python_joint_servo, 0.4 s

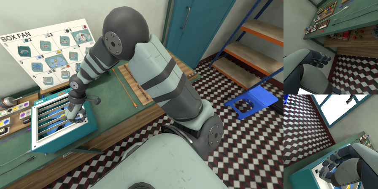R joints 136 -12 23 95 -33 -28 -61, 413 100 170, 0 0 -100, -24 97 0, 9, tips 13 29 104, 20 49 105, 5 51 104, -8 35 50. L joints 153 33 -103 127 -58 8 -34, 141 590 168, 0 0 -100, -63 -78 0, 81, tips 13 10 103, 18 -89 104, 3 -89 105, -11 -90 102. Torso joints 720. Base. Head -37 57. Camera 109 -39 639, 43 -32 -84, -60 -80 0
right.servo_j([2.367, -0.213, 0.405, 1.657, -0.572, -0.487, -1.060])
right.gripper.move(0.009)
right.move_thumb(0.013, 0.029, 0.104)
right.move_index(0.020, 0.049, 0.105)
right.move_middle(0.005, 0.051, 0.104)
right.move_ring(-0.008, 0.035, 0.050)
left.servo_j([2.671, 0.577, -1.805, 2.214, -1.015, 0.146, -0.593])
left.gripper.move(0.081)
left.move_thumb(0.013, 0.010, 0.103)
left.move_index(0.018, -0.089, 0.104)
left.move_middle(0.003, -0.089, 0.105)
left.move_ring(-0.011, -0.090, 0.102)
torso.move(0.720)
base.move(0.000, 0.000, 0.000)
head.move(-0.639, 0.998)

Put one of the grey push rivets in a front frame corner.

right.servo_j([2.315, -0.234, 0.402, 1.622, -0.564, -0.498, -1.051])
right.gripper.move(0.000)
right.move_thumb(0.013, 0.033, 0.103)
right.move_index(0.020, 0.047, 0.105)
right.move_middle(0.005, 0.049, 0.103)
